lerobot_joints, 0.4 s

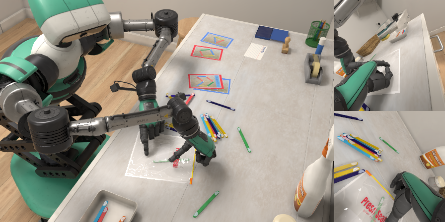R joints 132 33 -105 78 93 -66 20, 693 -130 7, -18 -16 -97, 89 39 -24, 70, tips -1 -28 113, 17 70 108, 6 43 74, -10 41 66, -21 39 60. L joints 118 32 -93 118 58 -45 45, 520 -104 -6, 13 -20 -97, -55 80 -24, 0, tips 32 -78 94, 29 -111 121, 6 -40 64, -10 -38 58, -22 -38 55. Torso joints 46. Camera 856 -777 821, -27 68 -68, 92 39 2
{"right_j1.pos": 132.1, "right_j2.pos": 33.0, "right_j3.pos": -105.4, "right_j4.pos": 78.4, "right_j5.pos": 93.0, "right_j6.pos": -66.1, "right_j7.pos": 20.1, "right_grip.pos": 73, "right_thumb_x.pos": -1.5, "right_thumb_y.pos": -28.1, "right_thumb_z.pos": 112.8, "right_index_x.pos": 16.9, "right_index_y.pos": 69.8, "right_index_z.pos": 107.8, "right_middle_x.pos": 6.3, "right_middle_y.pos": 43.5, "right_middle_z.pos": 74.2, "right_ring_x.pos": -10.2, "right_ring_y.pos": 40.6, "right_ring_z.pos": 66.2, "right_little_x.pos": -21.1, "right_little_y.pos": 38.9, "right_little_z.pos": 59.8, "left_j1.pos": 117.9, "left_j2.pos": 32.2, "left_j3.pos": -93.5, "left_j4.pos": 117.7, "left_j5.pos": 58.0, "left_j6.pos": -45.1, "left_j7.pos": 44.8, "left_grip.pos": 0, "left_thumb_x.pos": 32.3, "left_thumb_y.pos": -77.7, "left_thumb_z.pos": 94.1, "left_index_x.pos": 28.9, "left_index_y.pos": -110.5, "left_index_z.pos": 121.5, "left_middle_x.pos": 5.6, "left_middle_y.pos": -40.2, "left_middle_z.pos": 63.7, "left_ring_x.pos": -9.8, "left_ring_y.pos": -37.6, "left_ring_z.pos": 58.3, "left_little_x.pos": -22.2, "left_little_y.pos": -37.6, "left_little_z.pos": 55.0, "t1.pos": 46.4}

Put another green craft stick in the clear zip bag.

{"right_j1.pos": 133.4, "right_j2.pos": 33.0, "right_j3.pos": -104.0, "right_j4.pos": 77.0, "right_j5.pos": 93.6, "right_j6.pos": -68.1, "right_j7.pos": 19.6, "right_grip.pos": 45, "right_thumb_x.pos": 15.5, "right_thumb_y.pos": -1.1, "right_thumb_z.pos": 124.8, "right_index_x.pos": 17.9, "right_index_y.pos": 64.8, "right_index_z.pos": 107.8, "right_middle_x.pos": 6.3, "right_middle_y.pos": 43.5, "right_middle_z.pos": 74.3, "right_ring_x.pos": -10.3, "right_ring_y.pos": 40.3, "right_ring_z.pos": 65.5, "right_little_x.pos": -20.7, "right_little_y.pos": 38.9, "right_little_z.pos": 59.8, "left_j1.pos": 118.0, "left_j2.pos": 32.0, "left_j3.pos": -93.6, "left_j4.pos": 117.5, "left_j5.pos": 58.3, "left_j6.pos": -45.3, "left_j7.pos": 44.7, "left_grip.pos": 0, "left_thumb_x.pos": 32.3, "left_thumb_y.pos": -77.6, "left_thumb_z.pos": 94.1, "left_index_x.pos": 29.0, "left_index_y.pos": -107.6, "left_index_z.pos": 121.5, "left_middle_x.pos": 5.4, "left_middle_y.pos": -40.5, "left_middle_z.pos": 64.5, "left_ring_x.pos": -9.9, "left_ring_y.pos": -38.2, "left_ring_z.pos": 58.2, "left_little_x.pos": -21.8, "left_little_y.pos": -37.7, "left_little_z.pos": 55.5, "t1.pos": 46.3}
